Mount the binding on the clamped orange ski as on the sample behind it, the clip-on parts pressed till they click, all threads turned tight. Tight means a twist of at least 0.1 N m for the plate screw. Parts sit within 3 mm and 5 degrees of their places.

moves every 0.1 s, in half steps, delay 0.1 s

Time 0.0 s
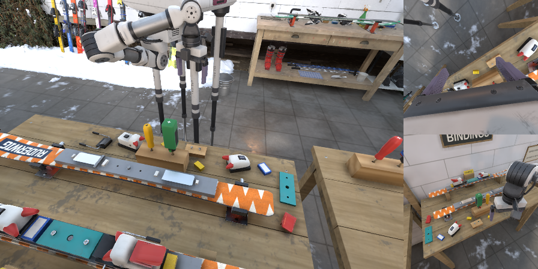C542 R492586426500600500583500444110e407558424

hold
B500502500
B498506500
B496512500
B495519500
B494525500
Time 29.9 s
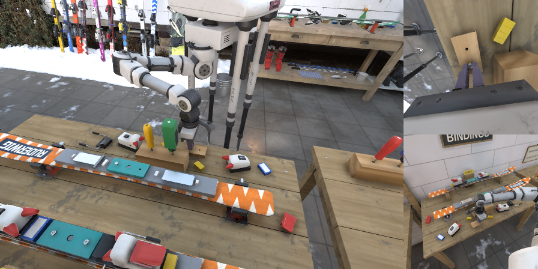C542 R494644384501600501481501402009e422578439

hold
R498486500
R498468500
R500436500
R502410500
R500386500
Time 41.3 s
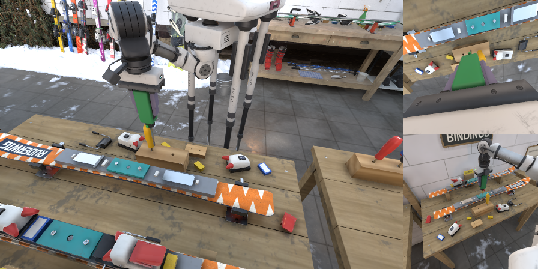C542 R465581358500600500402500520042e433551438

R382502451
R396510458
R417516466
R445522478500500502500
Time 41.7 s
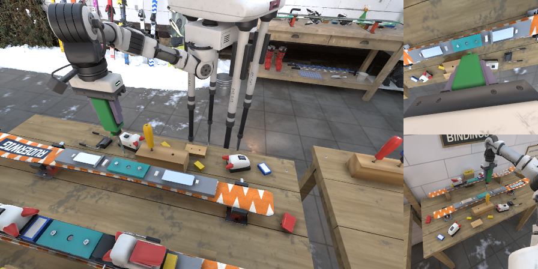C542 R440581347501600500402501521042e435554432

R470524488
R489520494
R498510498500500500500
R500502500
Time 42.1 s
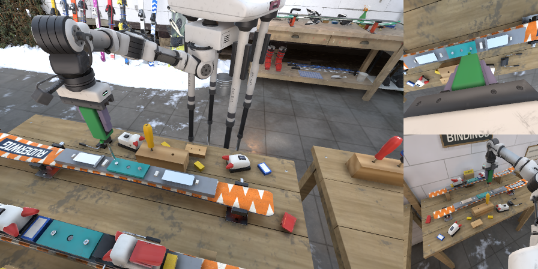C542 R434586344500600500402500521042e435557430

hold
hold
R500508500
R502516500
R500520500
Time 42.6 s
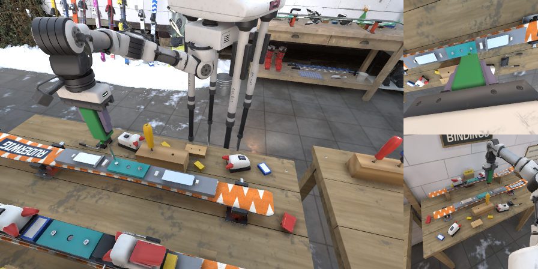C542 R434586344500600500402500521042e435557430

R500518500
R500518500
R502516502
R500516500500500498500
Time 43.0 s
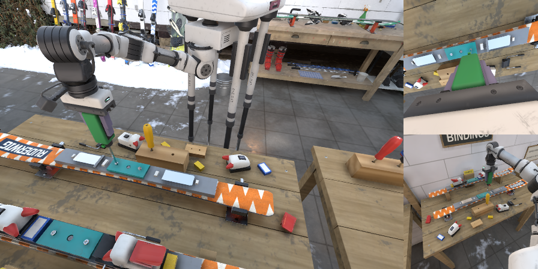C542 R434590344500600500402500521042e433559431

hold
hold
hold
hold
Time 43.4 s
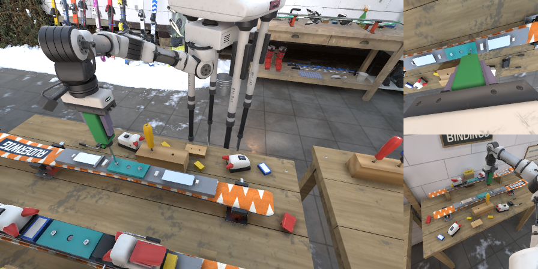C542 R434590345500600499402500521042e433559431

hold
hold
hold
hold
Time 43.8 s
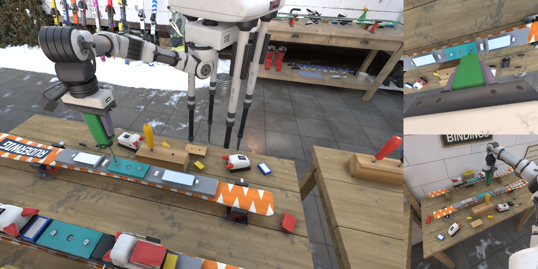C542 R434590345500600499402500521042e433559431

R500514500
hold
hold
hold
